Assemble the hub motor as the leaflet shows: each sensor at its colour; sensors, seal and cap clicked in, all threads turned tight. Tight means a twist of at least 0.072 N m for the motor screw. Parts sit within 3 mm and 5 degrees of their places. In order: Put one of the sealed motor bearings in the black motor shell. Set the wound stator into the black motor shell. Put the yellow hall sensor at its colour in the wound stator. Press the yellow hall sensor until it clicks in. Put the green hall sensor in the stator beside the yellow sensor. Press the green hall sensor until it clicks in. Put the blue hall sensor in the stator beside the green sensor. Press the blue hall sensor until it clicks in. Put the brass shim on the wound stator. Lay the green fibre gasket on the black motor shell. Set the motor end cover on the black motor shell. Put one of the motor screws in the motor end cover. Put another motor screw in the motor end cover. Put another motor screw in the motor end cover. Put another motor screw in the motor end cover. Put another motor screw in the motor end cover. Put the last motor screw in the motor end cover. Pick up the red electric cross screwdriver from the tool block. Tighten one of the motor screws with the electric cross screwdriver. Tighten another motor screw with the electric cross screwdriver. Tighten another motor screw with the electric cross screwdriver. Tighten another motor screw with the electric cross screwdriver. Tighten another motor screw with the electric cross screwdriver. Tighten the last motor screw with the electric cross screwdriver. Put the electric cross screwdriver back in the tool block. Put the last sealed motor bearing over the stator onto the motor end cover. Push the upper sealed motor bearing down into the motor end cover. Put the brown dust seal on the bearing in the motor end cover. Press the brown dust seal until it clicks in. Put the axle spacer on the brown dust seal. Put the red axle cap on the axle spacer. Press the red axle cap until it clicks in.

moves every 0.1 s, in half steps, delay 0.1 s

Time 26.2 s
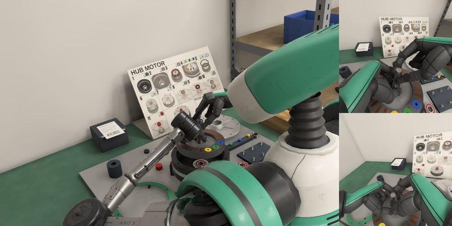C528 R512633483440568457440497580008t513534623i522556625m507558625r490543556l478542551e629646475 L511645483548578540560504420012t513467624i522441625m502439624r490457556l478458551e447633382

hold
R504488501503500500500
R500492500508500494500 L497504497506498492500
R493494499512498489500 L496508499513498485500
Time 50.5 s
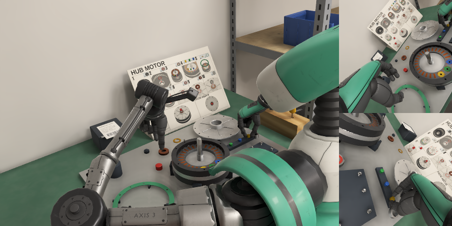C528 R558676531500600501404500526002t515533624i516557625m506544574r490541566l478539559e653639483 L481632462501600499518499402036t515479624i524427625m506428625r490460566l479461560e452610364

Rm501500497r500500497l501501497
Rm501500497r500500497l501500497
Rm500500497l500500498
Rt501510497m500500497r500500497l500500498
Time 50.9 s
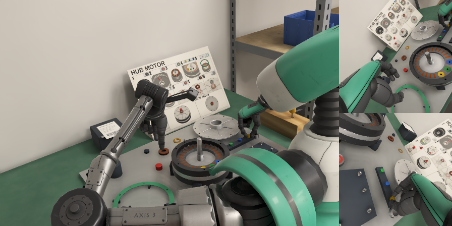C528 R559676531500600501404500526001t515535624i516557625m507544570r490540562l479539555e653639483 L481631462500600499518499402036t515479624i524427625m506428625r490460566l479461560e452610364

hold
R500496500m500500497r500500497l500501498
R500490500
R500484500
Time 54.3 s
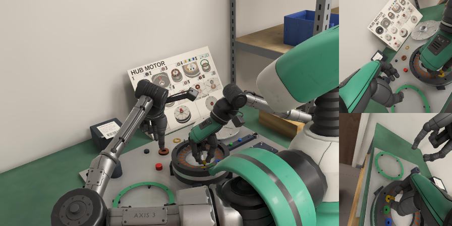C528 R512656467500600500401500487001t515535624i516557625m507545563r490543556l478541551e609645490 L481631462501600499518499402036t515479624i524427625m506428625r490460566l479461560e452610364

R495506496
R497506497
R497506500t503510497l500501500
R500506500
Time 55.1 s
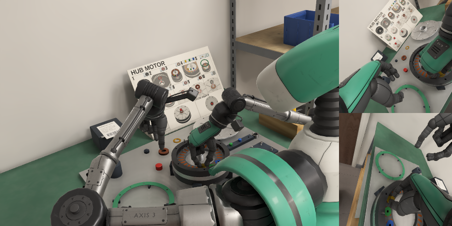C528 R511659466500600501401500487001t517535624i516557625m507545563r490543556l478542551e609646489 L481631462501600499518499402036t515479624i524427625m506428625r490460566l479461560e452610364

R500502500
R500500500
hold
hold
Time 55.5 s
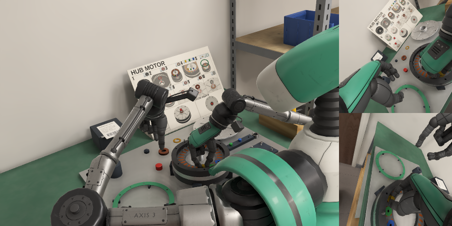C528 R511659466500600501401500487001t517535624i516557625m507545563r490543556l478542551e609646489 L481631462501600499518499402036t515479624i524427625m506428625r490460566l479461560e452610364

R500500500t501508498i501493498
Rt500503499i500498499
Rt500499500i500501500
Rt500499500i500501500
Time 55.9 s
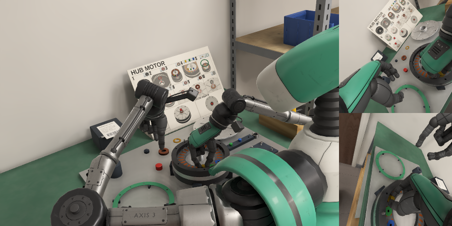C528 R511660466500600501401500487003t517534624i516558625m507545563r490543556l478542551e609646489 L481631462500600499518499402036t515479624i524427625m506428625r490460566l479461560e452610364

R500498500t500498500i500502500
R500494500t500498500i500502500
R500486500t500497500
R501482498t500498500i500503500m500499503r500499502l500499502
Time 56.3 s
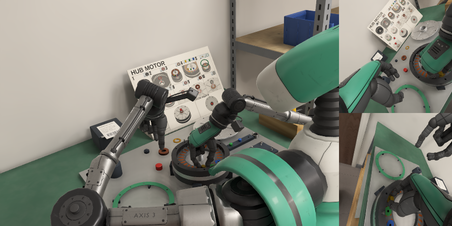C528 R511658466500600501401500487007t517531624i516561625m507545563r490543556l478542551e609646489 L481631462501600499518499402036t515479624i524427625m506428625r490460566l479461560e452610364

R501486498t499499500i499503500m500498504r500499504l500499503
Rm500499507r500497505l501498505
Rt499499500r500499506l501499503
Rm500500503r500500504l501498504
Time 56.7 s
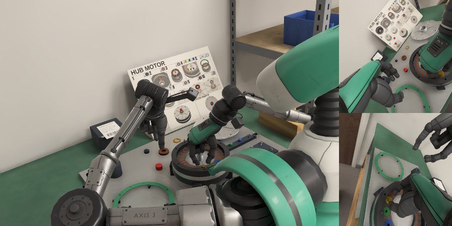C528 R511657466500600501401500487008t516530624i515564625m507543569r490540561l478540555e608645490 L481632462501600499518499402036t515479624i524427625m506428625r490460566l479461560e452610364

R500500500502500501500t499502500i500497500m500500505r500500505l501499504
R506502499512500502500t499504500i500495500
R511502496522500502500l500500502
R508500496517500501500t500503500i501495500
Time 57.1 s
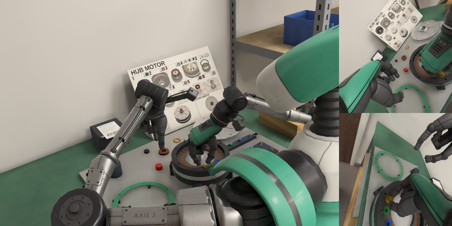C528 R512657466499600509401500487003t515533624i516560625m507543574r490540566l479539559e609645490 L481632462501600499518499402036t515479624i524427625m506428625r490460566l479461560e452610364

R504500498507500501500t500503500i500495500
R500500500t500503500i500495500
Rt500503500i501495500
Rt500503501i501495500
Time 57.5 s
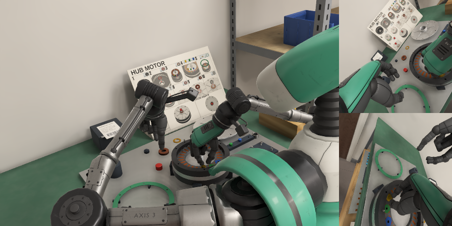C528 R512657466499599512401500487000t515536624i516554626m507543574r490540566l479539560e609644490 L481632462501600499518499402036t515479624i524427625m506428625r490460566l479461560e452610364

R500502500t500503500
R500508500t500504500
R500514503i500498500
R500516503t500506498i500496498m500500499r500500498l500500499
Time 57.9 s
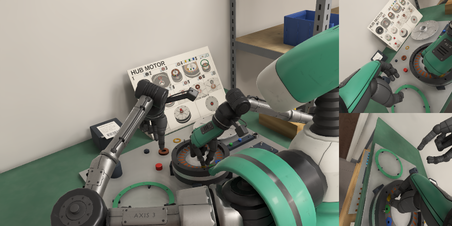C528 R512658466498599512401500486000t515538625i517550625m507543574r490540566l479539560e610645490 L481631461500600499518499402036t515479624i524427625m506428625r490460566l479461560e452610364

R502516504m500500497r500500497l500500498
R501518506r500500497l501500497
R502518507i501496499m500500497r500500497
R502520507m500500497l500501498
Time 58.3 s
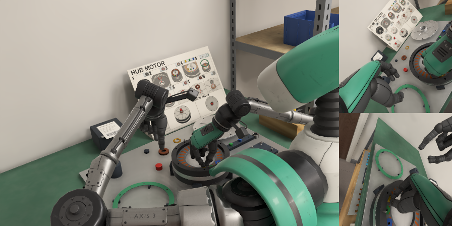C528 R512659466497599512401499486000t515539624i517549625m507544571r490540562l479539557e610645490 L481631461500600499518499402036t515479624i524427625m506428625r490460566l479461560e452610364

R504522508r500501498
R504522508i500498499m500500498l500501499
Rt501505498
R504522508
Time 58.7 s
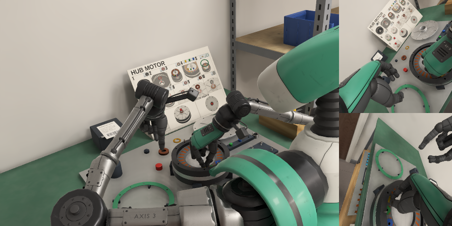C528 R512659466497599512401498486000t515538624i517549624m507544568r490541561l479540555e610646490 L481631461500600499518499402036t515479624i524427625m506428625r490460566l479461560e452610364

hold
hold
R504498508t500504499i500499500
R505470509t500501499i500503501m500500501r500500501
R504438514498498499500t500494500i499510501m500500504r500500502l500500502
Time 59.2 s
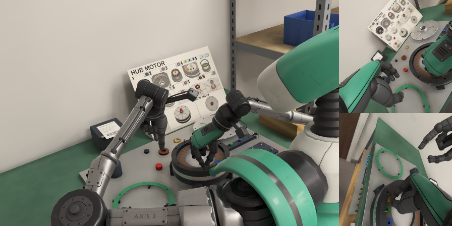C528 R512657467498599512401500487000t515538624i517551625m507544568r490541561l479540555e609644490 L481632462501600499518499402036t515479624i524427625m506428625r490460566l479461560e452611364

R509418518498494499500t500490500i498514500m499500506l500500503
R520424532498488499500r500500502l500500502
R531444554497484500500m500500502r500500502l500500502
R543474580494480498500
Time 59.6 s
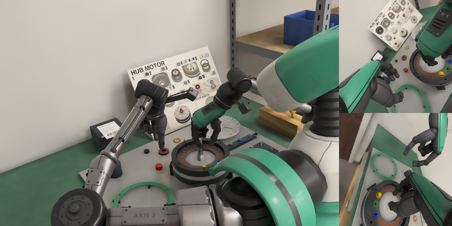C528 R516642474498599510402500479009t515529624i515564625m506544574r490541564l478540558e610638493 L481631461501600499518499402036t515479624i524427625m506428625r490460566l479461560e452610364

R551500596493478496500r500500502l500499501
R554524601493474496500i500501500r500499501
R554540598494472498500t500501500r500499501
R552550594495472496500
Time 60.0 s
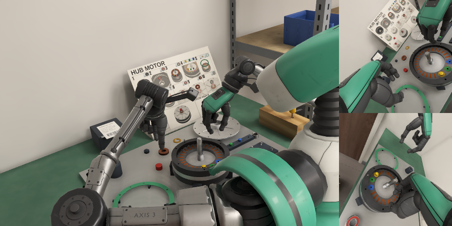C528 R529647497498600504409500459010t515529624i515565625m507544574r490540566l478539559e621638494 L481631462501600499518499402036t515479624i524427625m506428625r490460566l479461560e452610364

R550560590494474495500
R544566585495478496500
R539570576498480496500
R531566557500488497500
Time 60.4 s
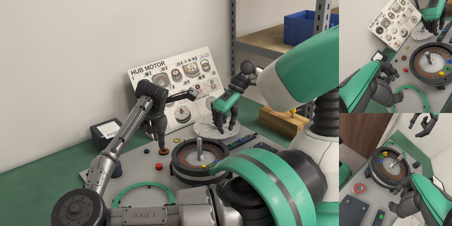C528 R538661515501600500416501445010t515530624i515565625m507544574r490540566l478539559e624640493 L481631462500600499518499402036t515479624i524427625m506428625r490460566l479461560e452610364

R522560539
R513546521501498498500
R505532509
R500516503
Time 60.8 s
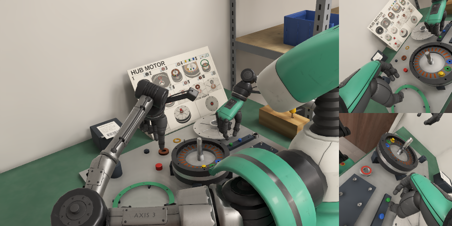C528 R540670519502600500417502444009t515530624i515565625m507544574r490540566l478539559e625642491 L481631462500600499518499402036t515479624i524427625m506428625r490460566l479461560e452610364

hold
Rt500500501
hold
R501502498
R498512496499500502500
R497524495
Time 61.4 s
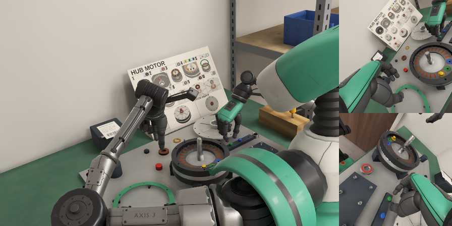C528 R540671519502600501417502444010t515529625i515565625m507544574r490540566l478539559e626642491 L481631462501600499518499402036t515479624i524427625m506428625r490460566l479461560e452610364

R497528497500500503500
R498522499500500503500
R500512500
hold
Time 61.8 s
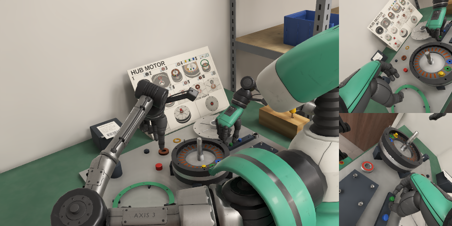C528 R540676518500600500417500444010t515530625i515565625m507544574r490540566l478539559e626644490 L481631462501600499518499402036t515479624i524427625m506428625r490460566l479461560e452610364

hold
hold
Rt500506500i500497501
R500502500498500499500
Rt500507499i500496500
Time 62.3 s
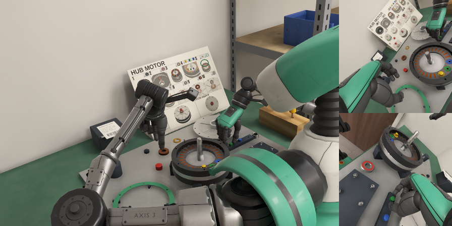C528 R540676518500600500417500444008t515531625i515564626m507543574r490540566l478539559e626644490 L481631462500600499518499402036t515479624i524427625m506428625r490460566l479461560e452610364

Rt501507499i501493499
R501502498i500498499
Rt501504499i501494499
Rt501507497i502491497m500500498r500500498l501500499
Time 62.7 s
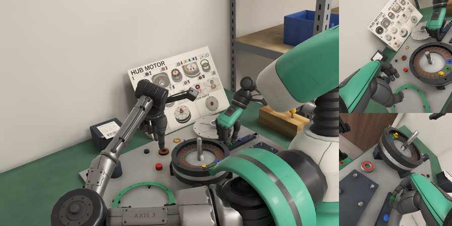C528 R540676518500600500417500444002t515536625i515562626m507543574r490540566l478539559e626644490 L481631462501600499518499402036t515479624i524427625m506428625r490460566l479461560e452610364

Rm500500497r500500497l501500497
Ri501490497m500500497
Rt501508498m500500497r500500497
Rt501510497i501491497m500500497r500500497l500500498
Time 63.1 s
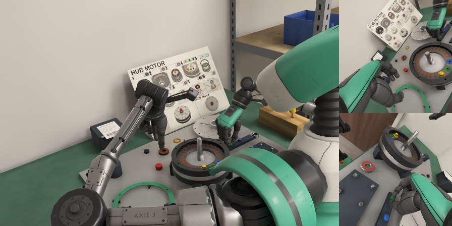C528 R540676518500600500417500444000t515536624i516559625m507544571r490540563l479539557e626644490 L481631462501600499518499402036t515479624i524427625m506428625r490460566l479461560e452610364

Rt501511497m500500497l500500498
Rt502512496i502489496m500500497r500500497l500501498
R500496500
R500492500i502490497m500500497r500501497l500501498
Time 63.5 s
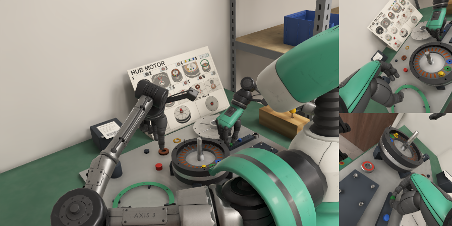C528 R540676518500600500417500444000t515536624i516558625m507544567r491540560l479540554e626644490 L481631462501600499518499402036t515479624i524427625m506428625r490460566l479461560e452610364

R500484500t501510497i501491497m500500497l500501498
R500478500t501506499i501495499
R500466500t500505499i500496499m500501499r499502500
R500450497m500500501r499501501l500500501
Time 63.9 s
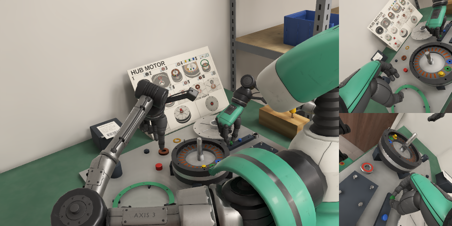C528 R540672518500600500417500444001t515536624i516559626m507544564r491541557l478541552e625643491 L481631462501600499518499402036t515479624i524427625m506428625r490460566l479461560e452610364

R495428488t501505498
R488412474m500500502r500500501e491470514
R479412449
R470422429
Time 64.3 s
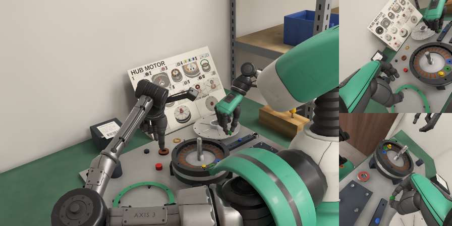C528 R537654512500600500417500444001t515536624i516559626m507544566r490542559l478541553e624637494 L481631462500600499518499402036t515479624i524427625m506428625r490460566l479461560e452610364

R461444409
R456462396l501499501
R454484389r500500501
R452498388t500505499
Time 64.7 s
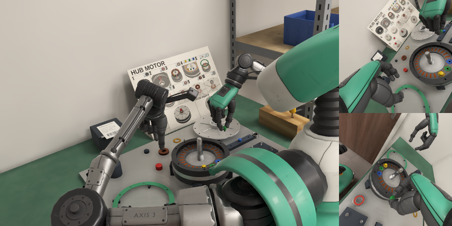C528 R528645491500600500417500444001t515536624i516559626m507544566r490542559l479540554e618638494 L481632462501600499518499402036t515479624i524427625m506428625r490460566l479461560e452610364

R456512396
R463520410
R472528433
R480532455
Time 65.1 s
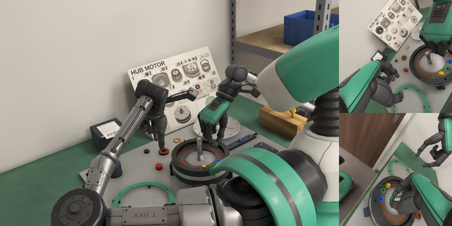C528 R520649472501600500417501444001t515536624i516559626m507544566r490542560l479540554e611642492 L481631462501600499518499402036t515479624i524427625m506428625r490460566l479461560e452610364

R491530477
R498526493
R500516500
R500508500
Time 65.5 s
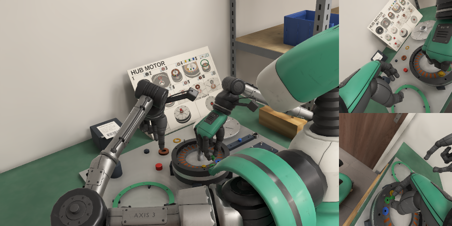C528 R519655469500600500417500444001t515536624i516559626m507544566r490542560l479540554e611644490 L481631462500600499518499402036t515479624i524427625m506428625r490460566l479461560e452610364

R500504500
hold
hold
hold
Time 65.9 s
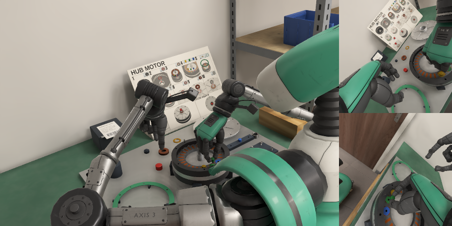C528 R519656469500600500417500444001t515536624i516559626m507544566r490542560l479540554e611645490 L481631462501600499518499402036t515479624i524427625m506428625r490460566l479461560e452610364

R500504500
R500508500
R500510500
R500506500
R500506500
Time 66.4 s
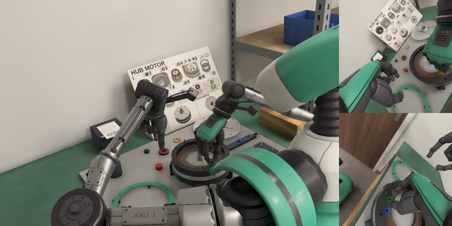C528 R519657469500600500417500444001t515536624i516559626m507544566r490542560l479540554e612645490 L481632462501600499518499402036t515479624i524427625m506428625r490460566l479461560e452610364

R500506500
R500506500
R500506500
R500506500
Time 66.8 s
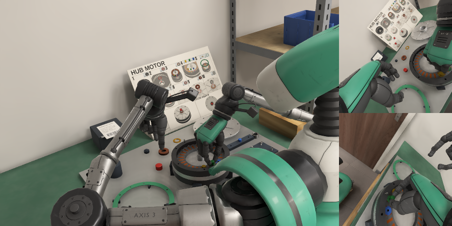C528 R518658469500600500417500444001t515536624i516559626m507544566r490542560l479540554e612646490 L481631462500600499518499402036t515479624i524427625m506428625r490460566l479461560e452610364

R500506500
R500506500t501507498i501493498r500500499l500501499
Rt501508498i501492498m500500499r500501498
Rt501509497i501491497m500500498l500501498
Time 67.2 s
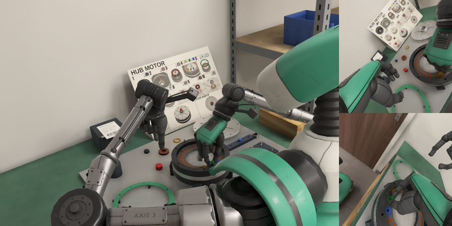C528 R518659469500600500417500444000t515536624i516559626m507544566r490542559l479541554e612646489 L481631462500600499518499402036t515479624i524427625m506428625r490460566l479461560e452610364

Rt501510497i502490497m500500497r500501498
R500502500t501511496i502489496l500501498
R500496500m500501498r500501498
R500492500
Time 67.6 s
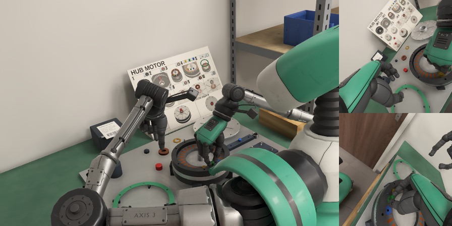C528 R518659469500600500417500444000t515537624i516559625m507544563r490543557l478542551e612646490 L481631462500600499518499402036t515479624i524427625m506428625r490460566l479461560e452610364

R500490500
R500490500t501509497i501491497
R500492500t501506499i501495499
R500494500t501505499i501496499m500499502r500499501l501499501
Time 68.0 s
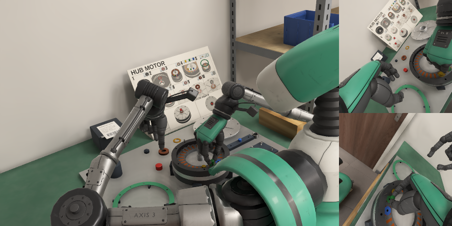C528 R518657469500600500417500444001t515536624i516559625m507545563r490543556l478542551e612645490 L481631462501600499518499402036t515479624i524427625m506428625r490460566l479461560e452610364

Rm500499503r500499502l501499502
Rr500499503
Rm499500502l500499502
hold
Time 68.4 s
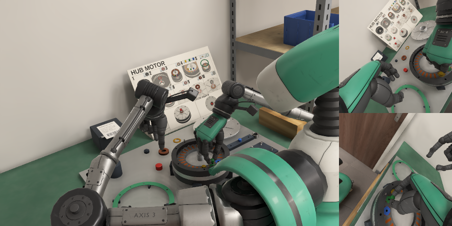C528 R518657469500600500417500444001t515536624i516560626m506544566r490542559l479541553e612645490 L481631462501600499518499402036t515479624i524427625m506428625r490460566l479461560e452610364

hold
R500502500
R499504502
R499506502
R500506500
